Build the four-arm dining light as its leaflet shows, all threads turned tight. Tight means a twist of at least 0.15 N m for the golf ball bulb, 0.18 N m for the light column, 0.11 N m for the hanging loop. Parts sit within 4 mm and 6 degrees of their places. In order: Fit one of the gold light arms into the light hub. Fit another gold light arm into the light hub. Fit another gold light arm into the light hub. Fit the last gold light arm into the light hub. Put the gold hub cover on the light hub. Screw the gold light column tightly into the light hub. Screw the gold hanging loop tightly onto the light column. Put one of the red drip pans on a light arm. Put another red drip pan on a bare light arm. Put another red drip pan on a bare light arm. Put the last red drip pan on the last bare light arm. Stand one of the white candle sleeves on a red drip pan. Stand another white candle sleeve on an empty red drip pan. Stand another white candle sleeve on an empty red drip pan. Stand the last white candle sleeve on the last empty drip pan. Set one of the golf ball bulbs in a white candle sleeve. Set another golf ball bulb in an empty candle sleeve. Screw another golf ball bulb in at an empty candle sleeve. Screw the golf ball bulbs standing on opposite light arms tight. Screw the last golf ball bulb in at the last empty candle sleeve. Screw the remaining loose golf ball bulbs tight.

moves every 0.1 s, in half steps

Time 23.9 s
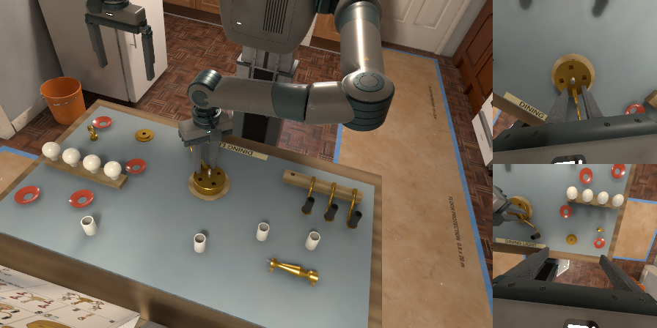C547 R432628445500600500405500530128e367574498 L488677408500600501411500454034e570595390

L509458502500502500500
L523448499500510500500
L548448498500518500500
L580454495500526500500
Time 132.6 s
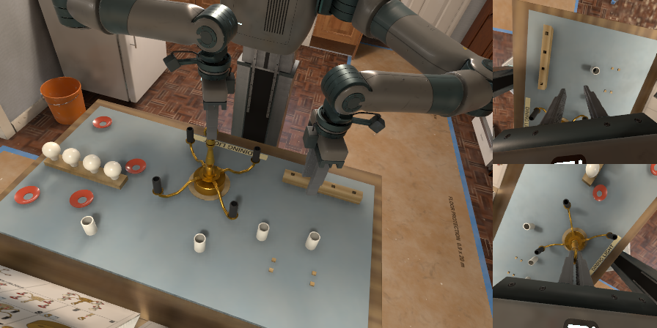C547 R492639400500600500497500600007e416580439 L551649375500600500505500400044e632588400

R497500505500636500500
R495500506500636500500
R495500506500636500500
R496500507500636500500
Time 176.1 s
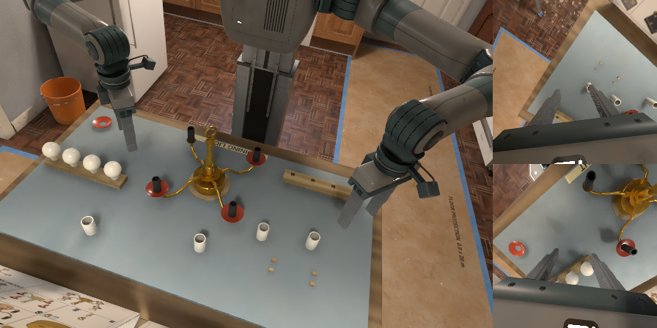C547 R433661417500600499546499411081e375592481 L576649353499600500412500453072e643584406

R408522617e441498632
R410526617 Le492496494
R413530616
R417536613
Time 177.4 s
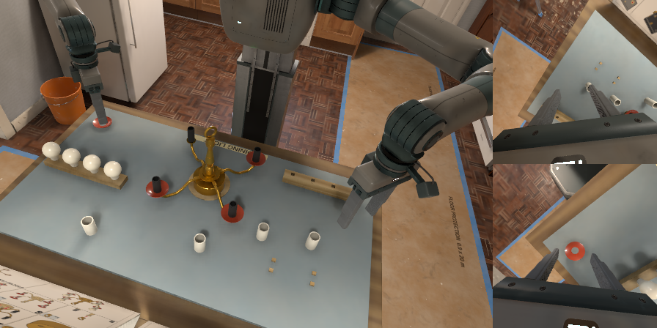C547 R402675455500600500546500411081e362592529 L576649353500600500412500453072e642583406

hold
R501510502 L489512503500496500478
R501524502 L473526506500490500500
R501536502 L448546509500482500500
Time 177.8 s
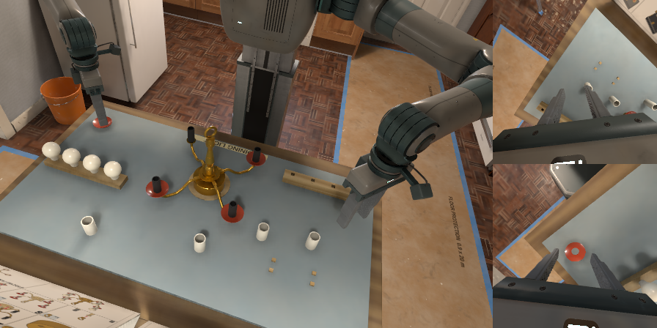C547 R402677455500600500546500411081e362592529 L574651353500600500413500451050e641584406

R501542502 L433556512500476500500
R501538502 L429568513500472500500
R502530501 L439574512500472500500
R502516501 L459566508498478501500
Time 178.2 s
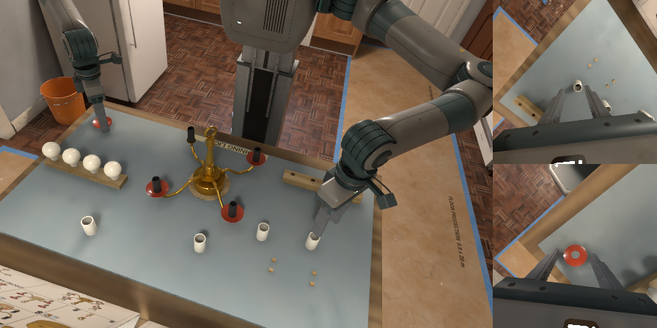C547 R402685455500600500546500411081e362595528 L561664355500600501423500437050e633590401

L477550507498484501500
L493528504
hold
hold
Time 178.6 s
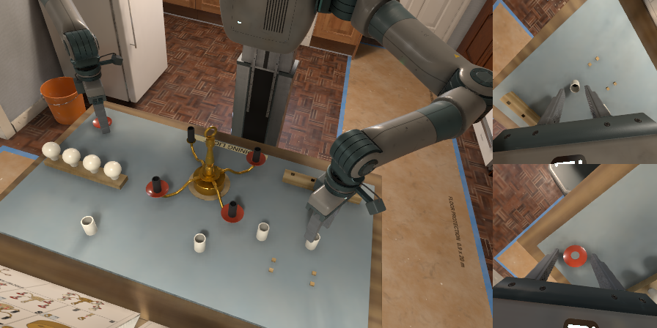C547 R402685455500600500546500411081e362595528 L559669355500600500426500433050e631593400

hold
hold
L501498502
hold
R502498501
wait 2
R502498501500500500470
hold
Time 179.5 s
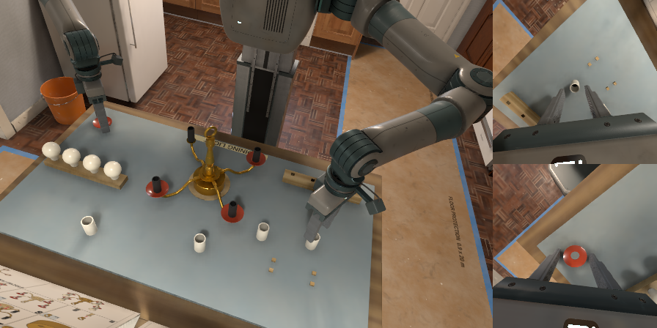C547 R402685455500600500546500411059e362595528 L559669355500600500426500433050e631593400

hold
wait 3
R502488501
R504470501
R516448497
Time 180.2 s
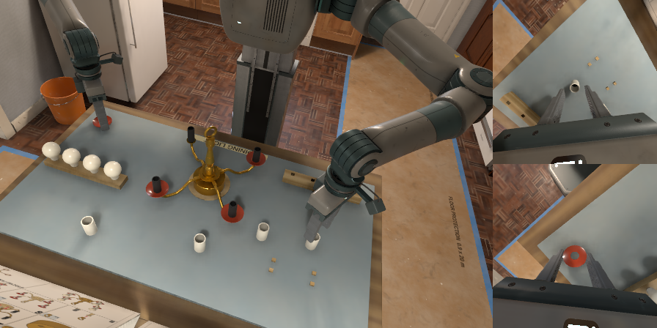C547 R402683455500600500546500411057e362595528 L559669355500600500426500433050e631593400

R535428492498500499500e499480484
R564420485e499482463
R594420478497500497500e504488436
R618428475498500499500e508494408
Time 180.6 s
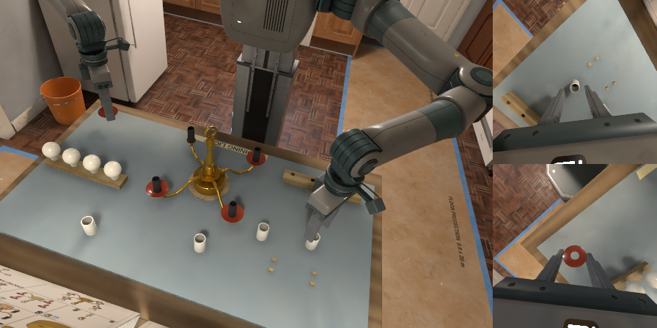C547 R409672453501600498546498411057e362592523 L559669355500600500426500433050e631593400

R631436471497500497500e519498384
R637448470497500497500e526500371
R641456468495500497500e536506362
R643466470495500497500e552508351
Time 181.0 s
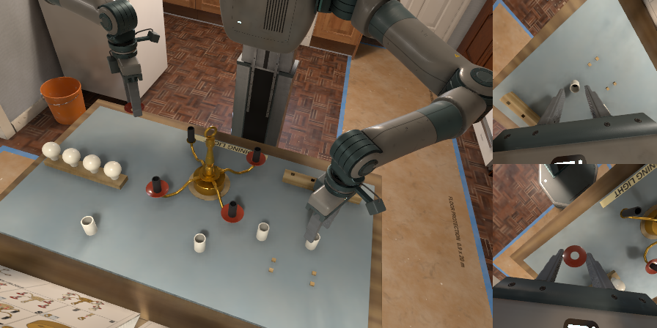C547 R435660447502600496546495411057e366591501 L559669355500600500426500433050e631593400

R643472470495500497500e565508347
R645480469497500497500e574508349
R643486468497500497500e586508353
R635494470497500497500e592510366
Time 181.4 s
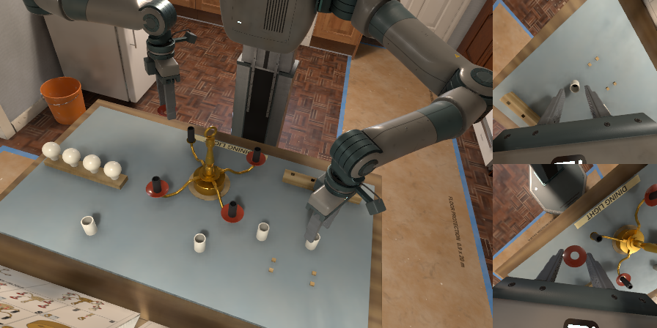C547 R461657441503600494546493411057e379593474 L559669355500600500426500433050e631593400

R618502475495500497500
R595508482
R567512488497500497500
R542510494
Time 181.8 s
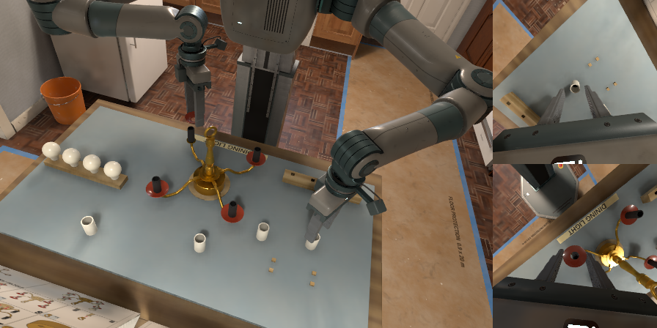C547 R479658437504600492546491412057e393595457 L559669355500600500426500433050e631593400

hold
R504502501
hold
hold
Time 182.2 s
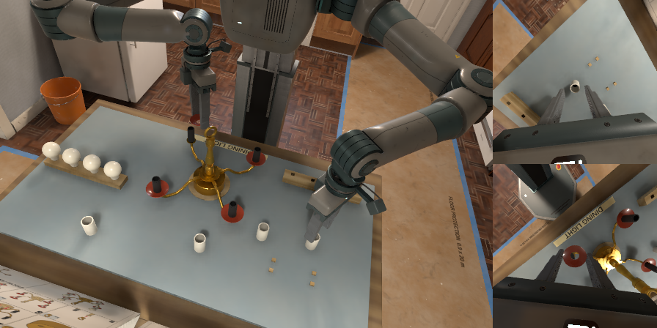C547 R482659436505600491546490412057e395597455 L559669355500600500426500433050e631593400

hold
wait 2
R497498503
hold
hold
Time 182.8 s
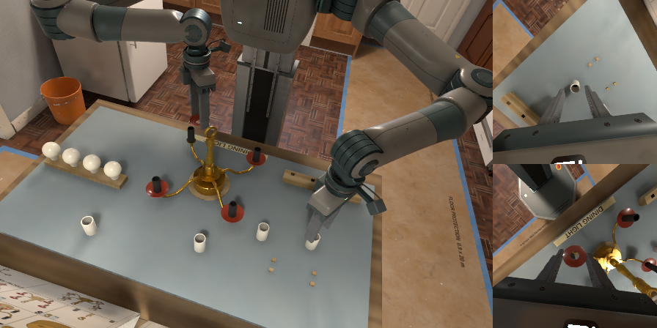C547 R481659436505600491546490412057e395597455 L559669355500600500426500433050e631593400

hold
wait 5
R492498500496500499500
R485500498493500498500
R477502494490500495500
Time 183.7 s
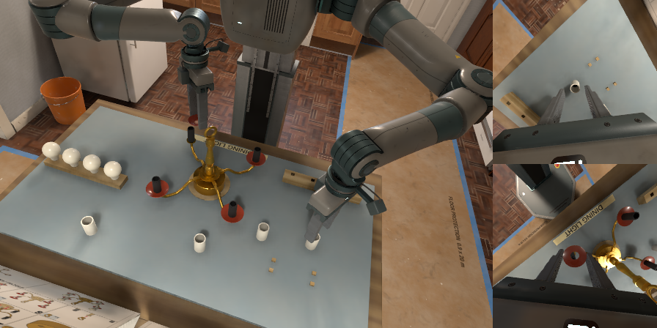C547 R480659436505599489546488412057e394597457 L559669355500600500426500433050e631593400

R473504493490498495500 L499498502
R475506495490498495500
R478506496493500496500
R486506496495500497500
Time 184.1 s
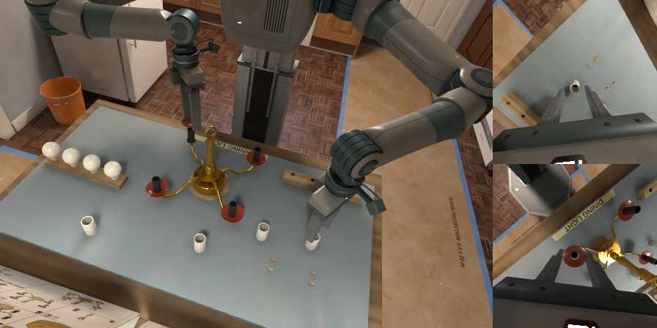C547 R476660434508598484545482413057e388598463 L559669355500600500426500433050e631593400

R491506498495500497500
R496510501
R499512502
R501514502
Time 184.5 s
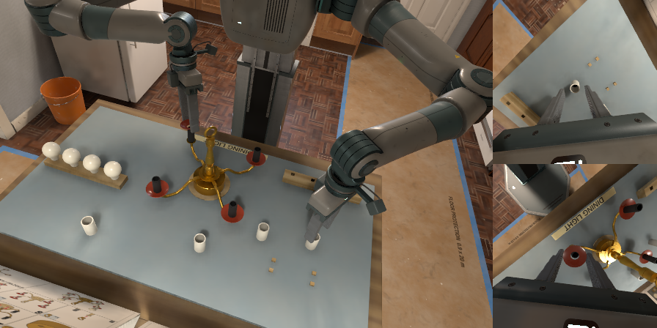C547 R475662434509598482545480413057e386600465 L559669355500600500426500433050e631593400

R500512500
R502508499502500501500
R503504497505500503500
R503502497510500505500e520486475
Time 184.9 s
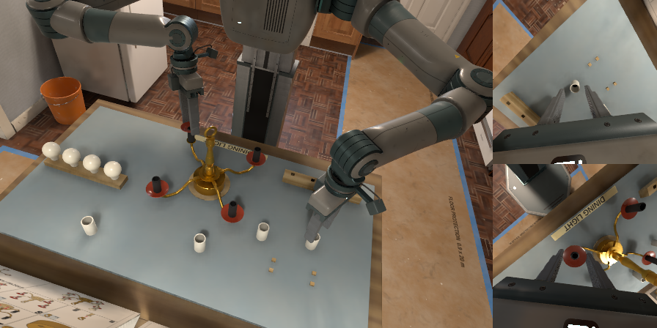C547 R475664433508598484546482413057e387601465 L559669355500600500426500433050e631593400

R501504498515500508500
R500504500517500509500
R501508502517500509500
R499510504515500508500
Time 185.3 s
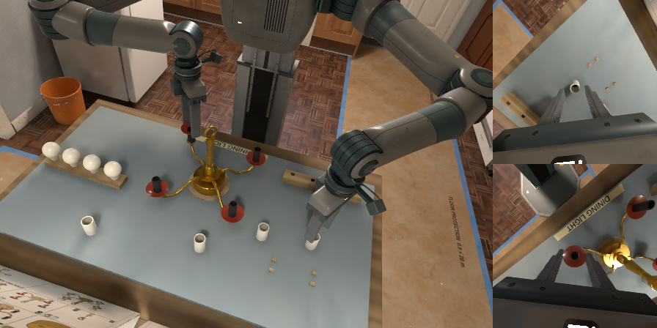C547 R475665433502600495546495412057e391599459 L559669355500600500426500433050e631593400

R499510504512500507500
R497514503507500504500
R497520503
R497526503
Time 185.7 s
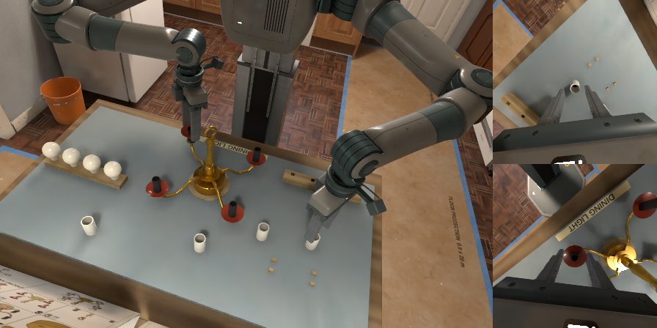C547 R475668433500600500546500411057e394600457 L559669355500600500426500433050e631593400

R496528501
R496528499
R496524499
R496518501
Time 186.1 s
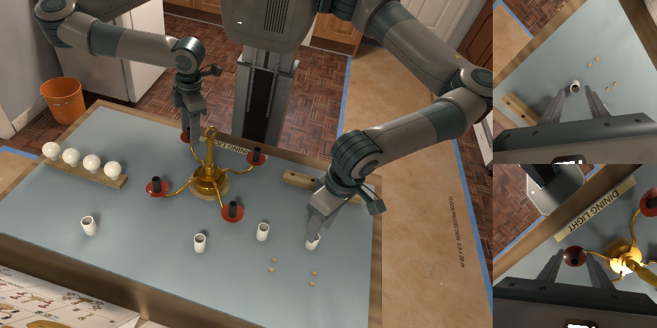C547 R474673433500600500546500411057e394603458 L559669355500600500426500433050e631593400

R496512501
R499506502
hold
hold
